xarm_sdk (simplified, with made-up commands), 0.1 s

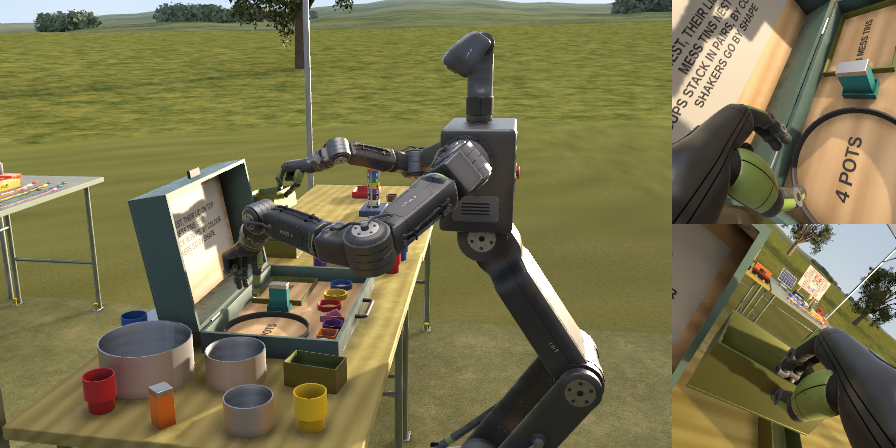R 618 -257 255, 42 -6 -91, 90 -14 42, 0, tips 15 40 124, 24 54 125, 7 55 126, -10 42 56, -22 42 51. L 532 269 136, 2 -1 -100, -75 66 -2, 49, tips 15 -15 124, 23 -79 125, 6 -79 125, -10 -40 66, -22 -39 59. Base. Camera -69 1691 668, 25 -94 -24, -97 -26 -2
right.set_servo_cartesian([618.0, -256.7, 255.5, 155.2, -0.1, 81.2])
right.set_gripper_position(0)
right.move_thumb(14.9, 40.0, 123.5)
right.move_index(24.0, 53.6, 125.2)
right.move_middle(6.9, 55.4, 125.9)
right.move_ring(-10.4, 42.2, 56.2)
right.move_little(-22.0, 41.9, 50.7)
left.set_servo_cartesian([531.7, 268.5, 136.3, -178.7, 0.4, -131.5])
left.set_gripper_position(435)
left.move_thumb(15.2, -14.8, 124.1)
left.move_index(23.4, -78.8, 125.2)
left.move_middle(6.4, -78.9, 125.2)
left.move_ring(-9.9, -40.4, 66.0)
left.move_little(-21.6, -39.4, 59.1)
base.move(0.0, 0.0, 0.0)

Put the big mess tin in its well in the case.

right.set_servo_cartesian([565.7, -266.6, 265.7, 154.7, -0.2, 83.2])
right.move_thumb(17.0, 55.1, 117.3)
right.move_index(21.5, 45.2, 122.5)
right.move_middle(5.4, 47.1, 121.7)
right.move_ring(-10.6, 42.4, 56.0)
right.move_little(-21.6, 41.8, 50.6)
left.set_servo_cartesian([532.8, 304.8, 136.4, -178.7, 0.4, -122.0])
left.set_gripper_position(437)
left.move_thumb(15.3, -14.6, 124.1)
left.move_index(23.3, -78.9, 125.1)
left.move_middle(6.3, -79.2, 125.1)
left.move_ring(-9.9, -40.6, 65.7)
left.move_little(-21.7, -39.6, 59.1)
